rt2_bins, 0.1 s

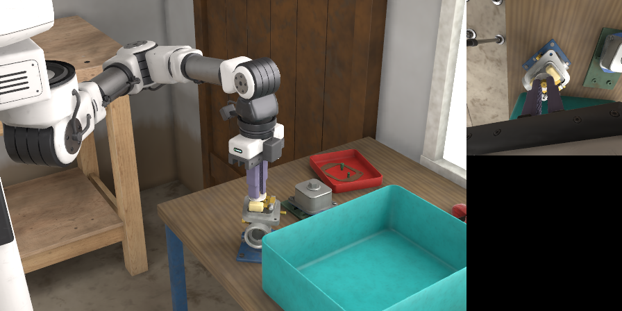R 588 -116 133, -1 0 -100, 93 36 0, 10. Base. Camera 25 -997 758, 44 76 -47, 86 -52 -3

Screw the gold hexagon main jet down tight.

0 128 128 128 128 128 128 215 128 128 128
